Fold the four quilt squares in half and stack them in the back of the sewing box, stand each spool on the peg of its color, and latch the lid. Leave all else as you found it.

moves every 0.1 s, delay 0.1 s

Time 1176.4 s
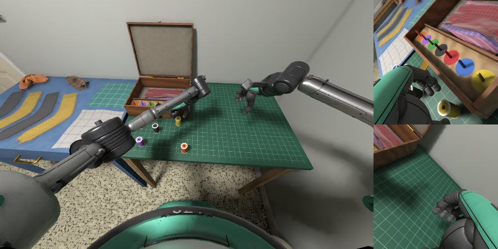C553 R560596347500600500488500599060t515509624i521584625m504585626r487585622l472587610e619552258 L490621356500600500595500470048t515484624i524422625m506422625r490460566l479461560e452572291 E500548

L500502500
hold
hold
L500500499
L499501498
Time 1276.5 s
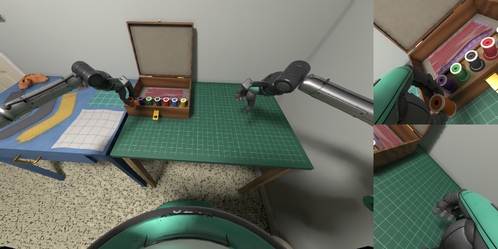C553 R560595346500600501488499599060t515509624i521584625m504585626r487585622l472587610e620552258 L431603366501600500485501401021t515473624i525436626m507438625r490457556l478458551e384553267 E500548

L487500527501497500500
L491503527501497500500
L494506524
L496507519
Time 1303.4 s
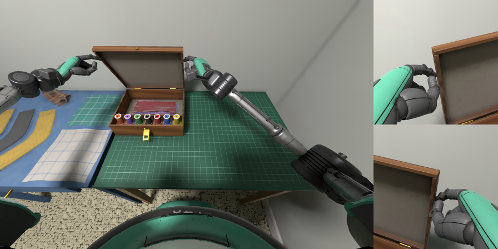C553 R501577373450570551504443582000t533578594i528609621m505540564r490538559l478538555e586582274 L406577375552569551503558419000t532422594i527392621m505460564r490462559l478462555e377558248 E500548

Ri508495501 L507502499i509504501
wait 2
Li509503501
Li510503501
hold
R495500498i508495502 Li510503500
R495501496 L508502498i510502500
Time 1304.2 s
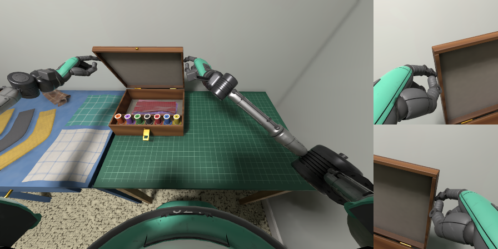C553 R502577373450570551504443582000t533578594i528609621m505540564r490538559l478538555e586582274 L406577375552569551503558418000t532422594i528391622m505460564r490462559l478462555e377558247 E500548

R496502493i508495502 L507503495
R497503490i508495501 L506504491
R496504487 L506505488i510502500
R496506484 L507507486
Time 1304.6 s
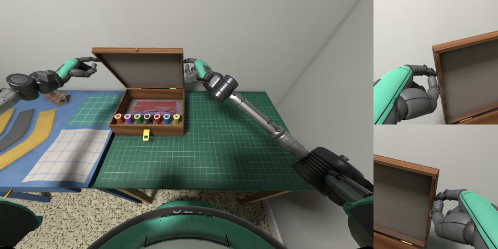C553 R502578371450570551504443582000t533578594i529610622m505540564r490538559l478538555e587583272 L405578373552569550503558418000t532422594i529390622m505460564r490462559l478462555e377557245 E500548

R497508482i507496501 L507508484
R497509481 L507509483i510501499
R497509481 L507510483
R497509482i506496501 L507511483i509501499
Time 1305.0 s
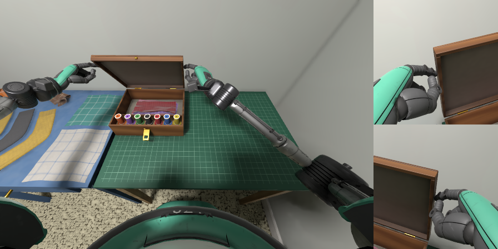C553 R502582364450570551504443582000t533578594i530611621m505540564r490538559l478538555e589587266 L405582366552569551503558418000t532422594i530390621m505460564r490462559l478462555e375557238 E500548

R497510483 L507511483i508503500
R497511483 L507511484i508504500
R497512483 L506512484
R497512484 L507513485i507504501
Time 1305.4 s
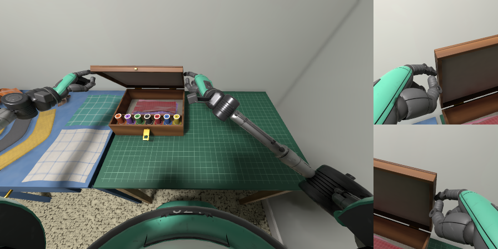C553 R502586357450570551503443582000t533578594i530611621m505540564r490538559l478538555e590590260 L405586359552569551503558418000t532422594i530389621m505460564r490462559l478462555e376559232 E500548

R498512485 L507513485499504502500i507504501
R498513486i505496500 L507514486i507504501
R498514486 L506514487
R498514486i504496500 L506515487i507504501
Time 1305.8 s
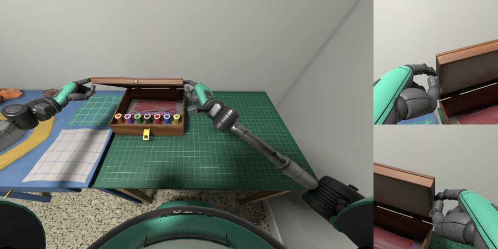C553 R502592351450570551503443582000t533578594i530610621m505540564r490538559l478538555e591593254 L404592353552569551503558418000t532422594i530390621m505460564r490462559l478462555e377563226 E500548

R498514487 L507515488
R498514489 L507515489i506503501
R498513490i504497501 L506514491i506502500
R498512491 L506512493
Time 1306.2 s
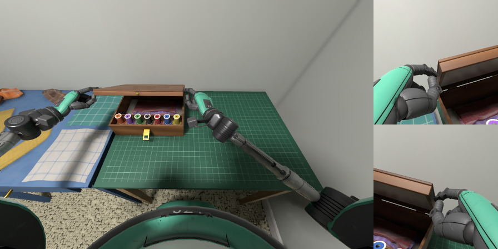C553 R502598346450570550503443582000t533578594i530608621m505540564r490538559l478538555e591595249 L404598348552569550503558418000t532422594i529391622m505460564r490462559l478462555e380568222 E500548

R498509493i504498501 L506510495
R498505496 L506507496
R498502498i503498501
Li506502501
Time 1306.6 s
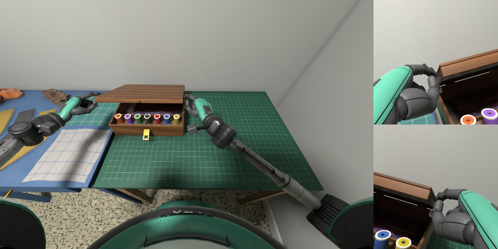C553 R502601344450570550502443582000t533578594i529607622m505540564r490538559l478538555e590596246 L404602346552569550503557418000t532422594i529391621m505460564r490462559l478462555e381570220 E500548

Ri504500500
Li506501501
Ri504501499 Li506501500
Li506500500
R498501499i504501499 L506501500i506500499
R499503498 L506503499
R499506497 L505506498i506502500
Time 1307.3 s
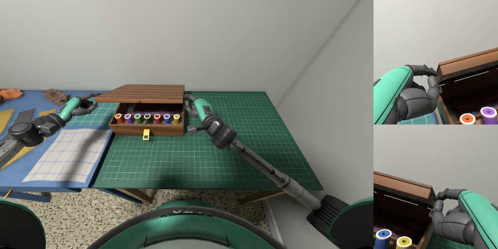C553 R502602344449570550502443582000t533578594i529610621m505540564r490538559l478538555e590596246 L404602346552569550502558418000t532422594i529389621m505460564r490462559l478462555e381570220 E500548

R499508495i503499501 L505509496
R498511494 L505511495i505503501
R498512495 L505513495
R498514495 L505514495
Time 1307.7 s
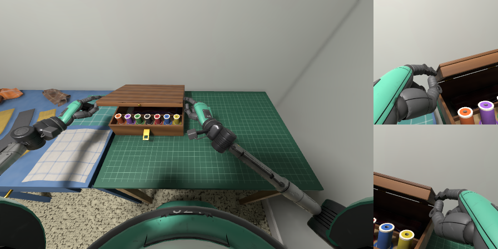C553 R501606342449570550502443582000t533578594i529610621m505540564r490538559l478538555e589597242 L404606344552569550502558418000t532422594i529389621m505460564r490462559l478462555e383574219 E500548

R498514495 L505515495i505503500
R498514496 L504515496
R498514496i503501499 L504515496
R498514496i503501499 L504515497i505503501
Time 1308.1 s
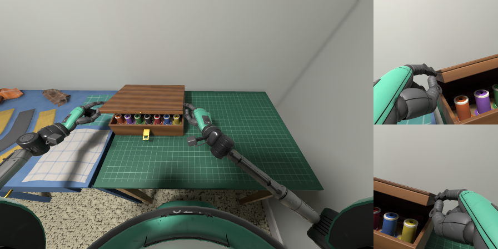C553 R501612340449570550502443582000t533578594i529609622m505540564r490538559l478538555e588599238 L404612342552569550502557418000t532422594i529390621m505460564r490462559l478462555e386578217 E500548

R497514497 L504515497i505504501
R498513497 L504514497
R498512498 L504513498i505503501
R498510498i504501499 L504511498
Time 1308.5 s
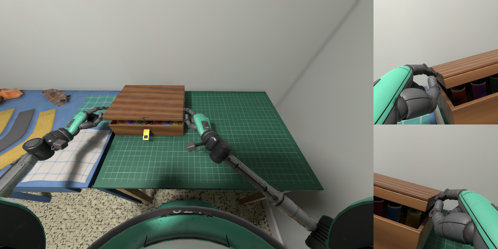C553 R501618338449570550502443582000t533578594i528609622m505540564r490538559l478538555e585601234 L404618340552569550502557418000t532422594i529392621m505460564r490462559l478462555e389581217 E500548

R498507498 L504508498i505501501
R498505499i505502499 L504507499i505501500
R498504499i505501500 L505505500i505501500
R498503499 L505504500
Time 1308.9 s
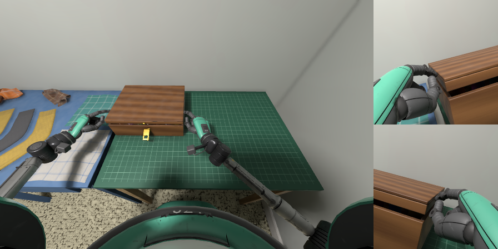C553 R501621338449570550502443582000t533578594i528610621m505540564r490538559l478538555e584601232 L404621340552569549501557418000t532422594i529391622m505460564r490462559l478462555e391583217 E500548

R498502500 L504504500i505500500
R497502500 L504504500
R497502500i505501499 L505504500
R498502500 L505504500
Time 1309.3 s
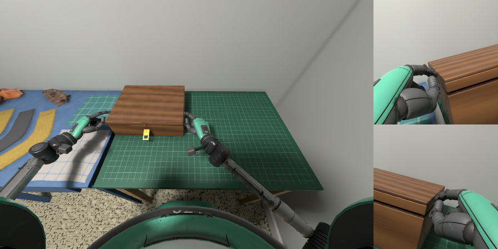C553 R501623338449570550502443582000t533578594i528610622m505540564r490538559l478538555e583602232 L404622340552569550501557418000t532422594i529391622m505460564r490462559l478462555e392584217 E500548

R498503500 L504504500
Li505500500
R497501500 L504502501
Li504501500
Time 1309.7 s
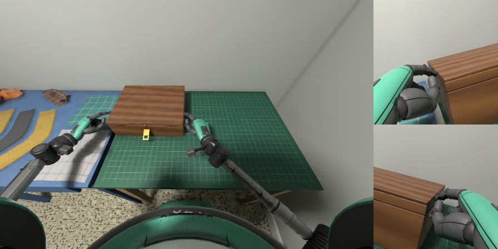C553 R501624338449570550502443582000t533578594i529611621m505540564r490538559l478538555e582602231 L404623340552569550501557418000t532422594i529390622m505460564r490462559l478462555e392584218 E500548

Ri505499500 Li505500499
hold
Li504502500
hold
Ri505498501 Li504503501
L504501501
R498501501 L504502501i504503501
hold
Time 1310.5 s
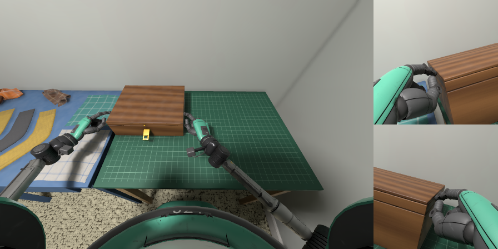C553 R501624338449570551503443582000t533578594i529611621m505540564r490538559l478538555e582602231 L404624340552569550501557418000t532422594i529389621m505460564r490462559l478462555e392585218 E500548

R497502501 L504502501i504504501
R497502501 L504503501
L503503501
Li503505502
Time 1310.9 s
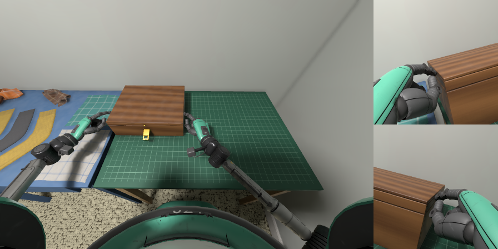C553 R501624338449570551503442582000t533578594i530611621m505540564r490538559l478538555e582602231 L404624340552569550501558418000t532422594i529388620m505460564r490462559l478462555e392585218 E500548

Ri503497501
Li503506502
Li503506502
hold
Ri502496501 Li503506502
Li502507503
hold
R500501500i502495501 L501501500
R504500500 L497501500i503506502
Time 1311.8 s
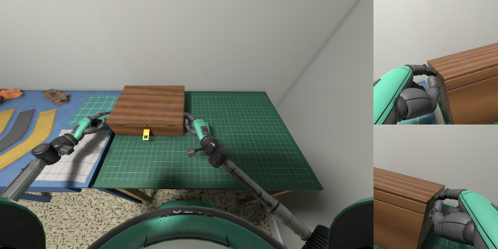C553 R501624338449570551502442582000t533578594i529611621m505540564r490538559l478538555e582602231 L404624340552569550501558418000t532422594i529389622m505460564r490462559l478462555e392585218 E500548

R508498499 L493499499i502506501
R511497497500498499500i500499500 L491496496500501502500i501504501
R512497496500497498500i498503500 L492495491500500503500i499497499
R511497496500496497500 L495494484499499504500i498495498
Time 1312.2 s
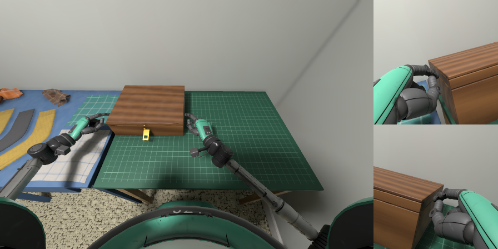C553 R504624337449570550501443582000t533578594i531606622m505540564r490538559l478538555e586600231 L402624339552570549499557418000t532422594i531396623m505460564r490462559l478462555e392584218 E500548

R510497496500495496500 L499494477499498504500i498495498
R508497496501495496500 L502494473500498503500
R507497497501496497500 L505495471500498503500e502488469
R507497496500496497500 L507495470499499504500e503486470
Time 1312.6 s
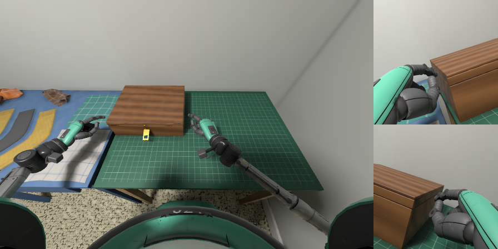C553 R508622335450573547492442581000t533578594i529610622m505540564r490538559l478538555e594596233 L400621330547573550499557418000t532422594i529391621m505460564r490462559l478462555e391580208 E500548

R506497496500494496500 L509497473499499504500e506488472
R506497496501493495500 L510498477499498504500
R507498496501493495500 L513500480499498505500
R507497496501493494500 L517500482499498505500
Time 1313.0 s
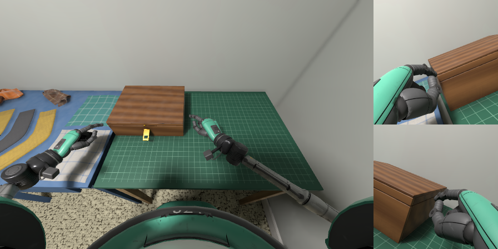C553 R511622333451576543480442579000t533578594i529610622m505540564r490538559l478538555e603588237 L404620317539577550497555417000t532422594i529391621m505460564r490462559l478462555e394574193 E500548

R507497495501492494500 L522500484499497505500
R507497495501492494500 L525500485499497505500
R506498496501492494500 L527500486499498505500
R505498496501492494500 L528500488499498505500
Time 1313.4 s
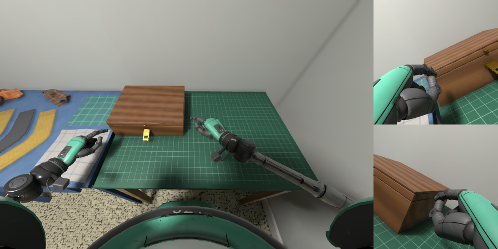C553 R515621331453579539466443575000t533578594i529610622m505540564r490538559l478538555e610580242 L413620310531581550497554416000t532422594i529391621m505460564r490462559l478462555e394567186 E500548

R505498496500492494500 L527500491499497505500
R505498496500492494500 L527500494499497505500e471468517
R504498497501492494500 L526500496499498505500e474476524
R503498497501493495500 L524501498499498505500e481487522
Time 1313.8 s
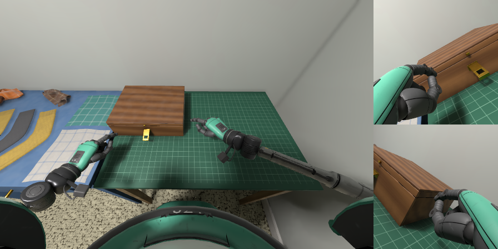C553 R517620329456583534453446570000t533578594i529610622m505540564r490538559l478538555e615571248 L425620306522584550496552415000t532422594i529391621m505460564r490462559l478462555e384555192 E500548

R503498497500494496500 L524501499499498505500e489499519
R503498497500494496500 L524501499499498504500
R503498498501494495500 L525502500499498504500
R502498498501494495500 L525503501499498505500e493510526
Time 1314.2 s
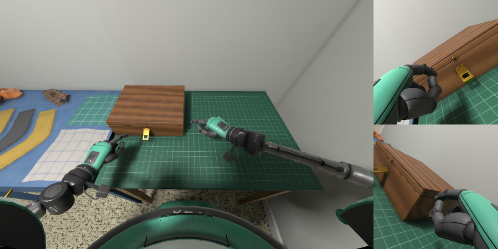C553 R518619328459586531443449564000t533578594i529610622m505540564r490538559l478538555e618564252 L435620305514586550495551414000t532422594i529391621m505460564r490462559l478462555e379555201 E500548

R502499498500494496500 L525504502499497505500e498518522
R502499498500494496500 L525504503500497504500
R502499498501494495500 L524504504500498504500
R501499499501495496500 L522504505499499504500
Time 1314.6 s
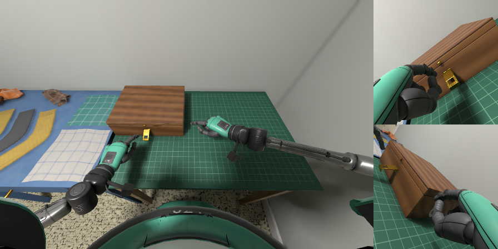C553 R519619327462588528434453558000t533578594i529610622m505540564r490538559l478538555e619557256 L446622306506587550495550414000t532422594i529391621m505460564r490462559l478462555e381566209 E500548

R501499499500496497500 L518503504499499503500
R500500499500497498500 L514502503
R500500500500498499500 L509501502500500501500
hold
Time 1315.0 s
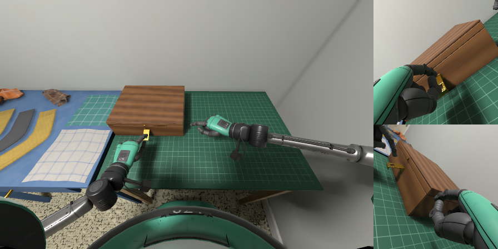C553 R519619327464589527429455554000t533578594i529610622m505540564r490538559l478538555e619554258 L453624308502587549495549413000t532422594i529391621m505460564r490462559l478462555e386575210 E500548

R500499500
hold
hold
hold
Lt496510510i494508502
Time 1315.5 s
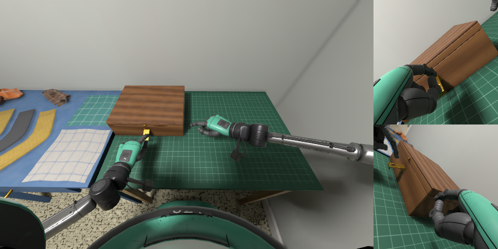C553 R520618327464589527429455554000t533578594i529610622m505540564r490538559l478538555e619553259 L453624308502587549494549413000t532422594i529391621m505460564r490462559l478462555e386575210 E500548

Lt496513515
Lt496514514i496508502
Lt496514512i501509502
Lt496513508i503509502
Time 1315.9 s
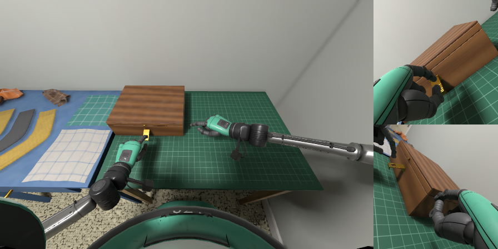C553 R520618327464589527429455554000t533578594i529610622m505540564r490538559l478538555e619553259 L453624308502587549494549413000t528436609i523399624m505460564r490462559l478462555e386575210 E500548

Lt496512507i503509501
Lt496510505i502509501
Lt496510504i500509501
Lt496508503i499509500
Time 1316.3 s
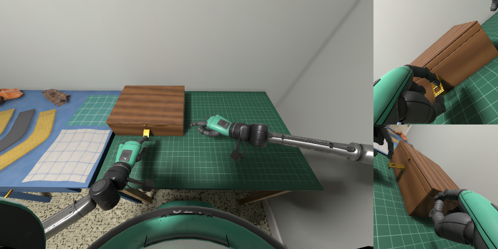C553 R519618327464589527429455554000t533578594i529610622m505540564r490538559l478538555e619553259 L453624308502587549494549413000t523452618i527413626m505460564r490462559l478462555e386575210 E500548

Lt496507502i499509500
Lt496508502i499509500
Lt496513503i499509499
Lt497517504i499509499
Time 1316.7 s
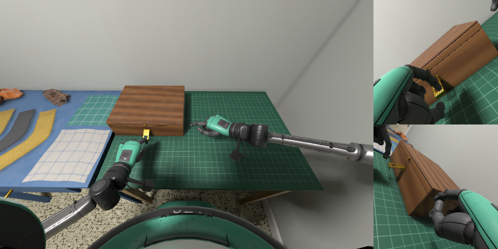C553 R519618327464589527429455554000t533578594i529610622m505540564r490538559l478538555e619553259 L453624308502587549494549413005t518462621i525425625m505460564r490462559l478462555e386575210 E500548

Lt498518503i499508499
Lt498516502i499508498
Li498508498
Li498508498
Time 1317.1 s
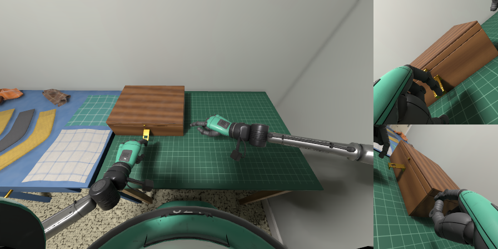C553 R519618327464589527429455554000t533578594i529610622m505540564r490538559l478538555e619553259 L453624308502587549494549413018t515481624i524434624m505460564r490462559l478462555e386575210 E500548

Lt500502500i499508497
Li499508497
Li499508497
Li499508497
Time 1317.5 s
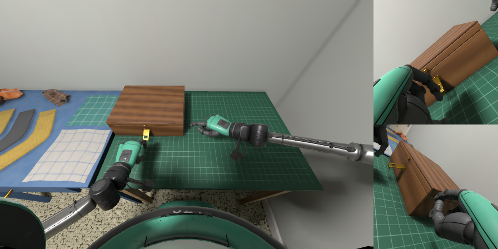C553 R519618327464589527429455554000t533578594i529610622m505540564r490538559l478538555e619553259 L453624308502587549494549413016t515484625i522445620m505460564r490462559l478462555e386575210 E500548

Li499507496
Li499507496
Li499507496
Li499507496
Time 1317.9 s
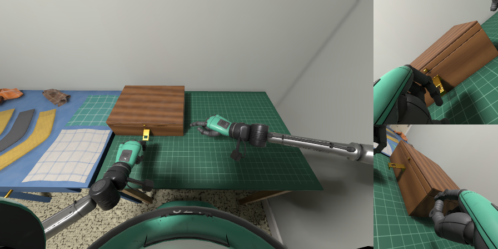C553 R519618327464589527429455554000t533578594i529610622m505540564r490538559l478538555e619553259 L453624308502587549494549413011t515484625i521455615m505460564r490462559l478462555e386575210 E500548

Li499507495
Li499506495
Li499506495
Li499506495
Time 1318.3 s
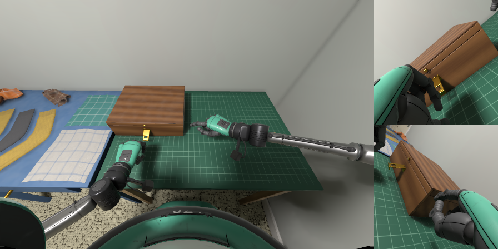C553 R519618327464589527429455554000t533578594i529610622m505540564r490538559l478538555e619553259 L453624308502587549494549413007t515484625i519463609m505460564r490462559l478462555e386575210 E500548

Li499505495
Li500504496
Li500502497
Li500501497
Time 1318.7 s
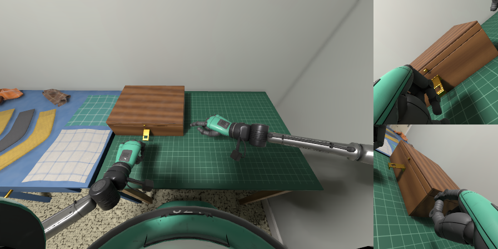C553 R519618327464589527429455554000t533578594i529610622m505540564r490538559l478538555e619553259 L453624308502587549494549413005t515484625i519469603m505460564r490462559l478462555e386575210 E500548

hold
Li500501498
Li500501497
hold
Li500500498
Li500499499
Lt501484499i500500498
Li500501497
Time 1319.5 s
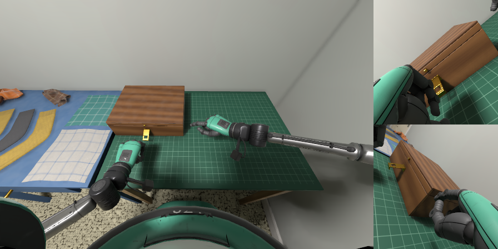C553 R519618327464589527429455554000t533578594i529610622m505540564r490538559l478538555e619553259 L453624308502587549494549413004t515484625i519469598m505460564r490462559l478462555e386575210 E500548

Lt501485499i500501497
Lt501490499i500501497
hold
Lt500493499i500502496
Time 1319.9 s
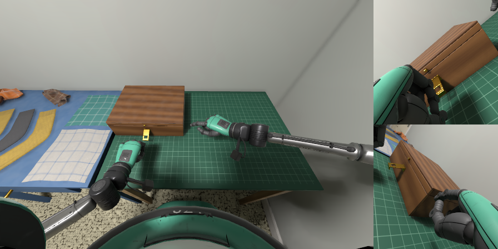C553 R519618327464589527429455554000t533578594i529610622m505540564r490538559l478538555e619553259 L453624308502587549494549413000t515470624i519468596m505460564r490462559l478462555e386575210 E500548

Li500503495
hold
Li499503495
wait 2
L500501502t501494499i500503495
L500502503501500499500
L500503505502499499500i500503495
L500505506502499500500i500503495
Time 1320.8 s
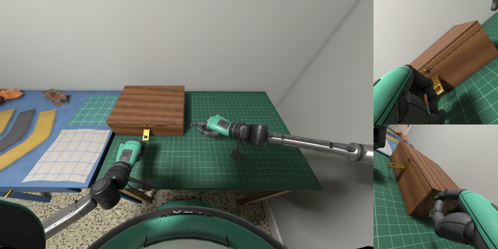C553 R519618327464589527429455554000t533578594i529610622m505540564r490538559l478538555e619553259 L453624309502587550495550413000t515469624i519467595m505460564r490462559l478462555e387576210 E500548

L500506508503500500500
L500505509503500499500i500503494
L500505509503499499500
L500505509504499499500
